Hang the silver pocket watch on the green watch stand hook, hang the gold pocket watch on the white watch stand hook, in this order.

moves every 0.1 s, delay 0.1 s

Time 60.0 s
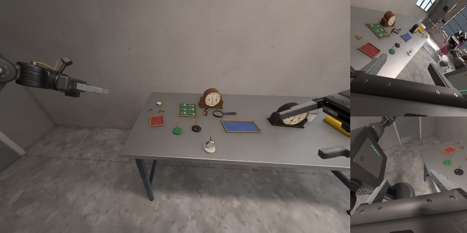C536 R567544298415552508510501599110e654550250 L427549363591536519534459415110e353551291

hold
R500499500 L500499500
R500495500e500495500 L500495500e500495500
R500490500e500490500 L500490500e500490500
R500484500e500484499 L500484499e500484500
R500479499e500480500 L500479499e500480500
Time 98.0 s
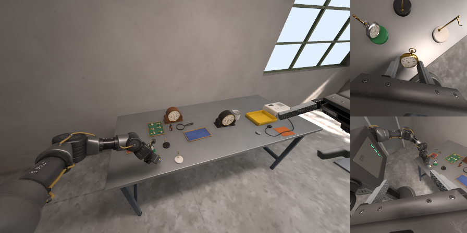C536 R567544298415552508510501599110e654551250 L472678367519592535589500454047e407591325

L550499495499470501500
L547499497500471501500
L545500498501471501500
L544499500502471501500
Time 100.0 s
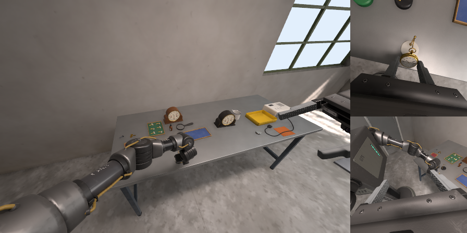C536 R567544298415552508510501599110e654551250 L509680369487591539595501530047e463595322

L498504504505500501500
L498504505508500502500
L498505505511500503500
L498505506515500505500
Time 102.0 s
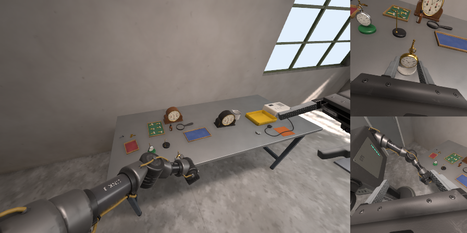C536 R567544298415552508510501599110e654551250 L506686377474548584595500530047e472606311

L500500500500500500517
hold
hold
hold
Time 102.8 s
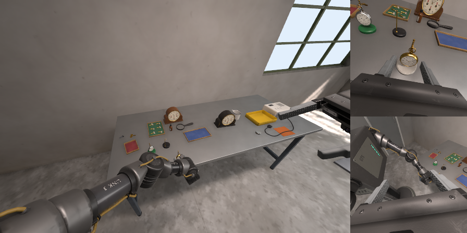C536 R567544298415552508510501599110e654551250 L506685376474550583595501530064e472606311

L504491488483499494500
L505485484481500494500
L506477482482500494500
L507468481483500494500e490488511
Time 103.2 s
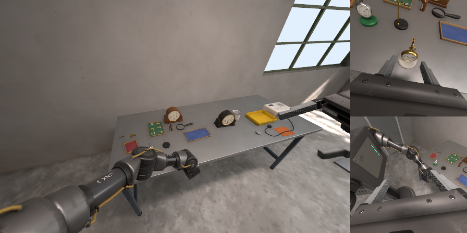C536 R567544298415552508510501599110e654551250 L508682372477567571595500530064e465603317

L506466481485500495500e496489508
L504472486488500497500e500491505
L503482491492500499500e503495502
L511487493496501497500e510478508
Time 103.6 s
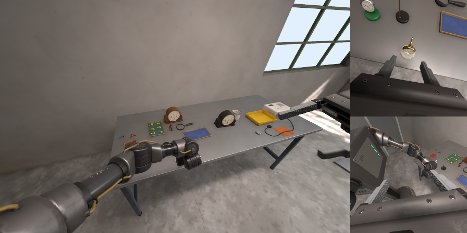C536 R567544298415552508510501599110e654551250 L510670365483581556596500530064e462599321

L511490492497501497500e517452517
L499492495497499500500e519441518
L490496499e513462510
Le504484504
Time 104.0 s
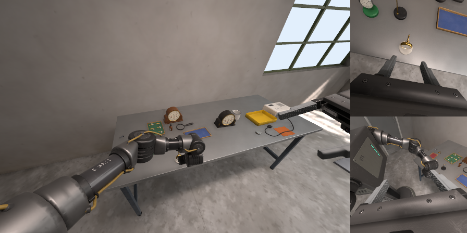C536 R567544298415552508510501599110e654551250 L513666362486584552596498529064e467585325

hold
L499500500499500500500
hold
hold
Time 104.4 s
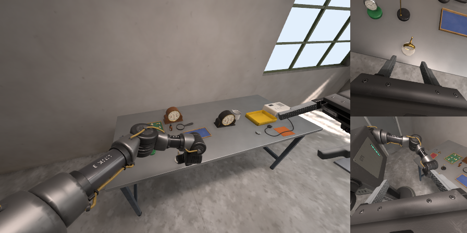C536 R567544298415552508510501599110e655551250 L511666363484585551595500530064e468581326

hold
hold
hold
hold
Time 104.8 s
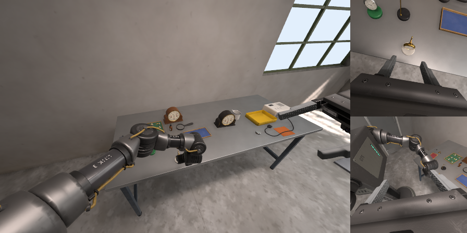C536 R567544298415552508510501599110e654551250 L511666363484585551595500530064e467581326

hold
hold
hold
hold
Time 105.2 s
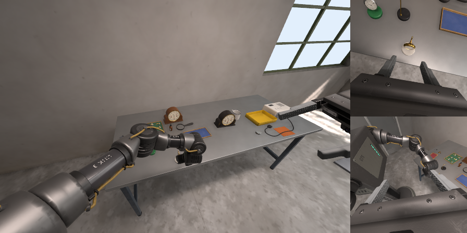C536 R567544298415552508510501599110e654551250 L511666363484585551595500530064e468581326

hold
hold
hold
hold
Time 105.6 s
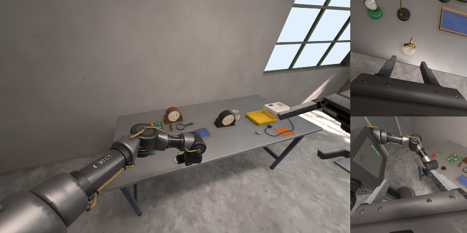C536 R567544298415552508510501599110e654551250 L511666363484585551595500530064e468581326

done
